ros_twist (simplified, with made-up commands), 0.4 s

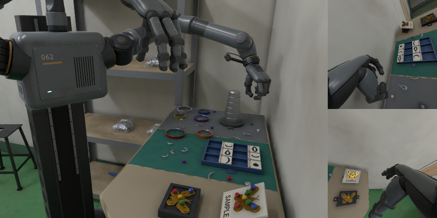R 585 17 372, 0 0 -100, 100 0 0, 96, tips 17 -13 122, 29 106 123, 6 107 125, -18 107 121. L 470 595 155, 0 0 -100, -95 30 0, 10, tips 17 -28 107, 26 -64 109, 6 -44 75, -13 -40 67. Base. Camera 972 -285 440, -73 60 -33, 63 77 1

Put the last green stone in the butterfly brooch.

right_twist: {linear: {x: 0.000, y: 0.000, z: 0.000}, angular: {x: 0.00, y: 0.00, z: 0.00}}
right_gripper: {position: 0.096}
right_thumb: {thumb_x: 0.000, thumb_y: 0.000, thumb_z: 0.000}
right_index: {index_x: 0.000, index_y: 0.000, index_z: 0.000}
right_middle: {middle_x: 0.000, middle_y: 0.000, middle_z: 0.000}
right_ring: {ring_x: 0.000, ring_y: 0.000, ring_z: 0.000}
left_twist: {linear: {x: -0.072, y: 0.178, z: -0.119}, angular: {x: -0.01, y: -0.01, z: -0.40}}
left_gripper: {position: 0.010}
left_thumb: {thumb_x: 0.000, thumb_y: 0.000, thumb_z: 0.000}
left_index: {index_x: 0.000, index_y: 0.000, index_z: 0.000}
left_middle: {middle_x: 0.000, middle_y: 0.000, middle_z: 0.000}
left_ring: {ring_x: 0.000, ring_y: 0.000, ring_z: 0.000}
cmd_vel: {linear: {x: 0.000, y: 0.000}, angular: {z: 0.000}}
